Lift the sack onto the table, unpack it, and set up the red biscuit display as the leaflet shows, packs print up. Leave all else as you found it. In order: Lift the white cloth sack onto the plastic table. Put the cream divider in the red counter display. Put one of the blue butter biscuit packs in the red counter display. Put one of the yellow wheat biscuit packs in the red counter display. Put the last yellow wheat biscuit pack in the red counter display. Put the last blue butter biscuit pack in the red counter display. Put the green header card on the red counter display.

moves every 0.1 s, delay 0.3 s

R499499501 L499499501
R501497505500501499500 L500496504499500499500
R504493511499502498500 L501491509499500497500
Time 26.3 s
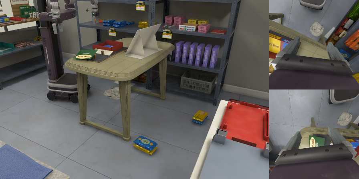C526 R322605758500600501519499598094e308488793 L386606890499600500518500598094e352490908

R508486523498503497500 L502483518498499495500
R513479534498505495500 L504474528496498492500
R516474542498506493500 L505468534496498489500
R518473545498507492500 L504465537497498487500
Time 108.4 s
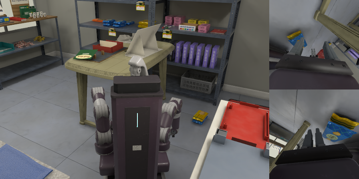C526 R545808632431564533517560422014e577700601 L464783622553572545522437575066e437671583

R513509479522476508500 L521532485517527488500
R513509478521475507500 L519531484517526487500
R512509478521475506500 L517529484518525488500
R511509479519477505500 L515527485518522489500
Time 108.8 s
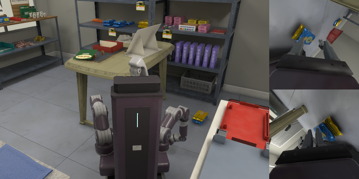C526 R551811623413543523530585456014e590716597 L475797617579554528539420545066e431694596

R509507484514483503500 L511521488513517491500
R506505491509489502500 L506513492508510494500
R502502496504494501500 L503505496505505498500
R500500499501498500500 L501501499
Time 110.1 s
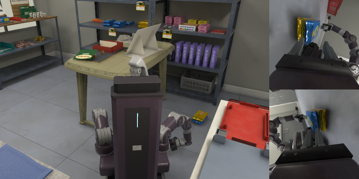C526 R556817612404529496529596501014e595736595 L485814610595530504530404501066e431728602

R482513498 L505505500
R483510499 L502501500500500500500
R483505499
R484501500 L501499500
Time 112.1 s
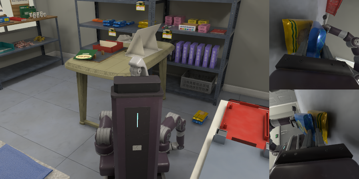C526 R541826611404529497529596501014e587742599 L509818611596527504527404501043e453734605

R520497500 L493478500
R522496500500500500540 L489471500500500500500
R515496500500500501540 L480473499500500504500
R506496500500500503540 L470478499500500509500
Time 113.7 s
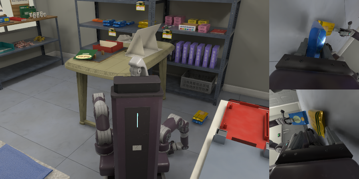C526 R550825611404526497526596500074e592744596 L467804609559580502580440503043e436689596

hold
L500499500
hold
L501499500
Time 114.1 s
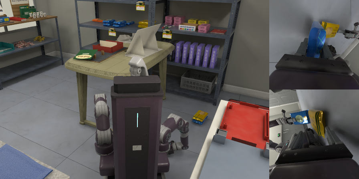C526 R550825611404526497526596500074e592744596 L468807609556583502583444503043e438691596

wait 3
R495506501501500502500 L506502500500501499500
R492512501 L513505499501502500500
R494509500 L516506498
R498502500500500501500 L516505499501501500500
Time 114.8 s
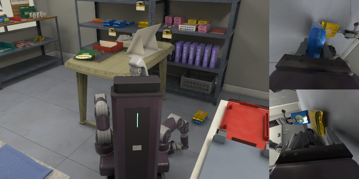C526 R550825611404526497526596500074e592744596 L468807609556583502583444503043e438691596

L515504499
R499499500 L513502499501501499500
R495499500 L508500500
R489499499 L503499500
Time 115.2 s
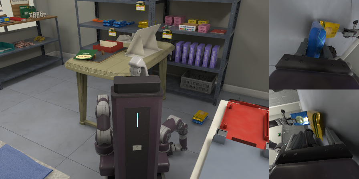C526 R548828611403524497524597501074e590749595 L474810609555583502583445501043e444694598

R487499500
R487499500
R486499500
R484498500
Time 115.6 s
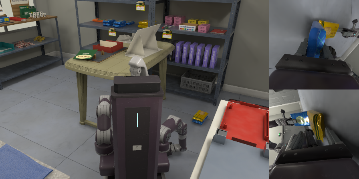C526 R545828611403524497524597501074e589749596 L478811609556583502583444499043e447695598

R482499499
R481499498
R480498498
R481498499
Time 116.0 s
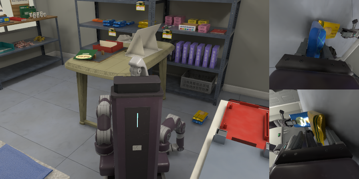C526 R540828612403524497524597501075e586747598 L477811609554584502584446500043e447694598

R482496500
R483494500501500501460
R490495500501500501460
R497497500500500500460
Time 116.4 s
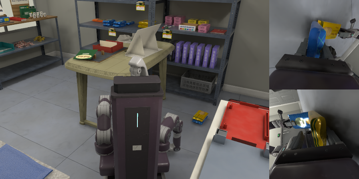C526 R532828611403525497525597501074e582746600 L478811609555583502583445500043e447694598

R500498500500500500460
R500498500500500500490
R500499500500500501490
R500499499500500501490
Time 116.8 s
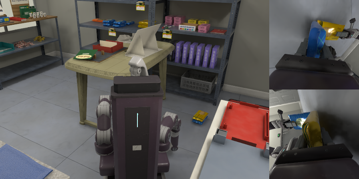C526 R528827611403524497524597501046e579745602 L478811609556583502583444500043e446695598

hold
hold
hold
hold
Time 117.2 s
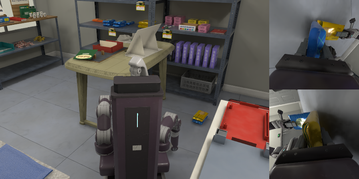C526 R528827611403524497524597501046e579745602 L478811609556583502583444500043e446695598

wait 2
R500498500
hold
R499498500
hold
R500498500
R500497500
R501493500 L497495500
R504487500 L494489500500500500500
R508475501 L489479500
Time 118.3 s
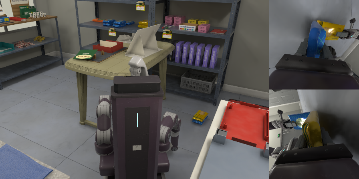C526 R528827611403524497524597501046e579744602 L478811609556583502583444500043e446695598

R510465501500501500500 L485472500
R510459506498505499500 L482467500500497499500
R508457513495511499500 L482465502500492498500
R506452523492518497500 L484465507500483496500
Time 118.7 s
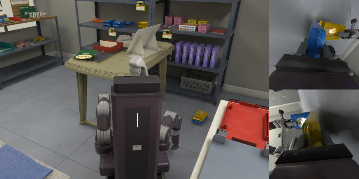C526 R530821611403524498524597501046e581739602 L475807609556583502583444500043e444690596

R504447529490524495500 L486466510500475494500
R504444529490526492500 L485465512501470493500
R504444526492525491500 L484464513502469493500
R504444523495524491500 L482463513504469494500
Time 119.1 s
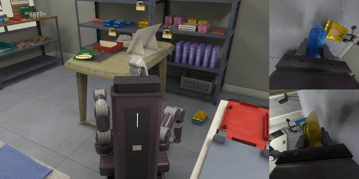C526 R533803617405529512528595489046e583718601 L468792610557582510581442511043e439678589

R504442520497524491500 L480462512505469493500
R505440516499523491500 L478461512506469493500
R505439513501523491500 L476461511507469493500
R505440510503523493500 L475462509508470493500
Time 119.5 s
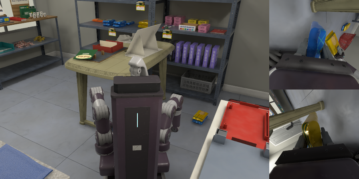C526 R535779629422546543533588466045e574685592 L461777616553575539562434543043e436667575

R505443506504522496500 L476463508509473494500
R504457502504517499500 L481472505508480496500e507488481
R502472500503510500500 L488482503506488497500
R501487501502504500500 L494491502503495499500
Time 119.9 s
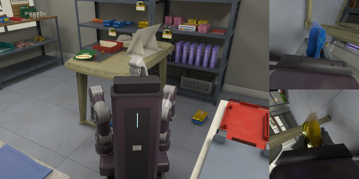C526 R537754635450555567530583453045e557659570 L450760620534565568530424557043e439658560

hold
R500498500
hold
hold
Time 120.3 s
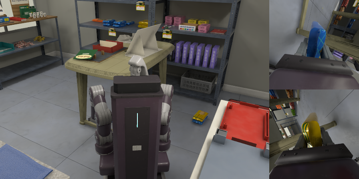C526 R539742636464554576523584452045e550652556 L444752622521557579515418555043e442654554

B499503497
B497508493
B495514488
B493519482
B492525477
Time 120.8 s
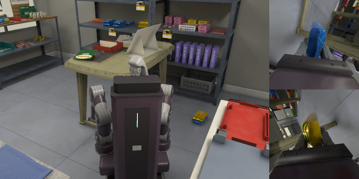C526 R539742635464553577523585452045e550652556 L444752622522557579515418555043e442654554

B490531472
B489535468
B487540463
B486545458
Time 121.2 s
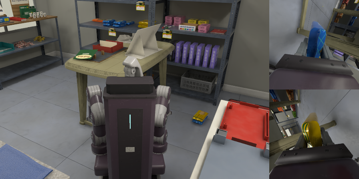C526 R537742630468553578520585451045e544652550 L441752621526557578518418555043e436654553

B484550454
B483554451
B483557448
B482560446
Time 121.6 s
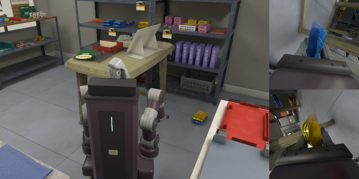C526 R532742620475553581516585449045e530652538 L437752621533558575523418553043e423654554

B481563443
B480566440
B480567439
B480569437
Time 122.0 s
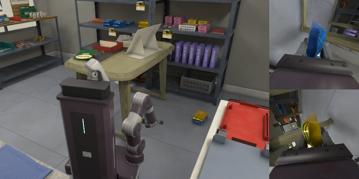C526 R522742603490553584507585447045e508652524 L428752620545558568532418548043e405654556

B480571436
B480570437
B479570436
B479570436
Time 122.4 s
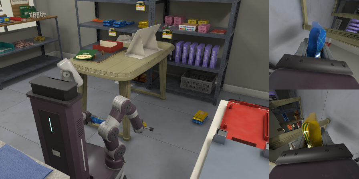C526 R508742588506553585497585447045e479652512 L419752622557557559540418541043e384654563

B480569438
B480568439
B481565441
B481563443
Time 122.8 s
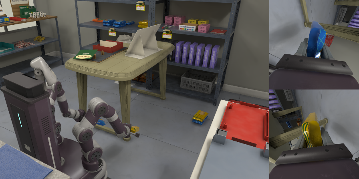C526 R490741574522553582487585449045e448652506 L409752625567557546547418532043e364654574

B482560445
B483556448
B484553451
B485549456
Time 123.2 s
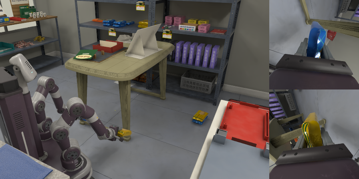C526 R472742565536553577477585452045e418652506 L401752630575557534552418523043e347654588

R500499500501500500500 B486545460
B487540464
B489534468
B491529473
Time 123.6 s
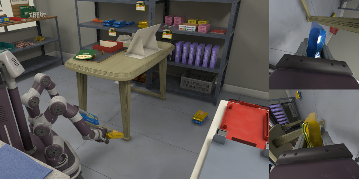C526 R456741561547553570471585456045e394652510 L396752635579557522555418515043e336654602

B492524478
B494518483
B496512488
B497507494
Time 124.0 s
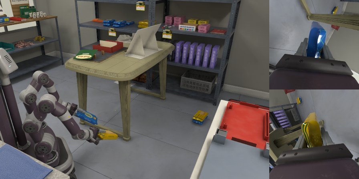C526 R445741559554553565466585459045e378652514 L392752639581557514557418510043e330654612

hold
B498502499
B497505497
B494508494
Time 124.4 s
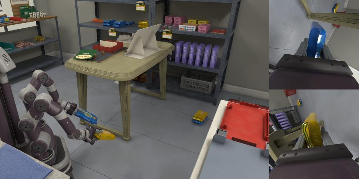C526 R441742558556553563465585461045e372652516 L391752640581557511557418508043e328654615

B492511493
B489513491
B487516489
B485519487
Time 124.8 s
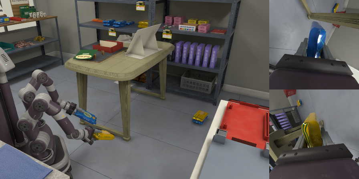C526 R439742558557553563464585461045e369652517 L390752640581557510557418507043e326654616

B484522485
B482525484
B479528482
B477530480
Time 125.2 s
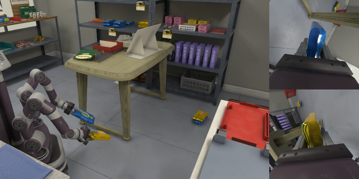C526 R432742558559553561463585462045e360652519 L386752641581557508557418506043e320654620

B476532479
B474535477
B472538475
B471540474
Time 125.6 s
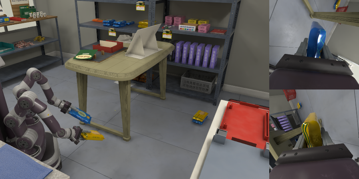C526 R418742558562553558461585464045e345652523 L376752644582557503557418502043e311654626

B469542473
B468544471
B466546470
B465548468
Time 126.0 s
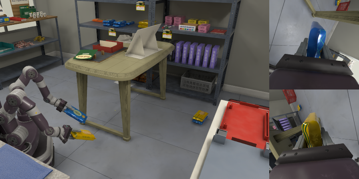C526 R403742560566553554459585467045e325652530 L367752648582557498557418498043e299654636

B464549467
B462552466
B461553466
B460555465
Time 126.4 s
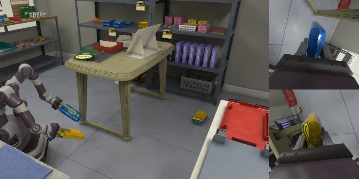C526 R379741564571553547456585471045e302652541 L352752656581557490557418493043e284654648

B460556464
B459557463
B458558462
B457559461
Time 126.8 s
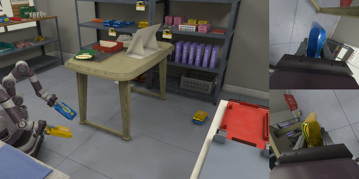C526 R354742571575553539453585476045e275652556 L338752665580557481556418487043e269654665

B457559461
B457560461
B456562460
B456561460
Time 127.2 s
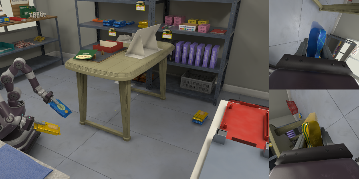C526 R329741581579553530450585481045e248652576 L323752676577557472554418480043e255654684

B455562460
B456562460
B455562459
B456561460
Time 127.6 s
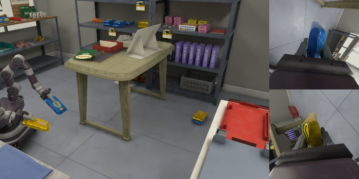C526 R303742595582553520449585488045e223652599 L309752690573557463551418474043e243654706

B456562460
B456562460
B456561460
B457560461
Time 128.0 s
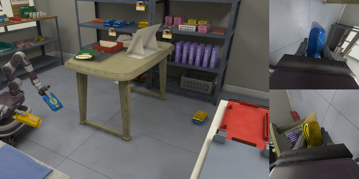C526 R280742612584553510448585494045e201652626 L297752706568557454548418468043e233654730

B457559462
B458558462
B459557463
B460555464
